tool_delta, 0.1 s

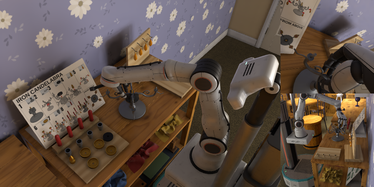R -76 1012 978, 29 95 5, -10 -2 99, 19, tips 21 46 177, 33 86 178, 9 86 177, -14 59 84, -31 57 76. Base. Camera 1154, 1 72 69, 100 -1 0

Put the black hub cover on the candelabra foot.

R500500498500500500501t500499500i500501500m500502501r500499507l501499504
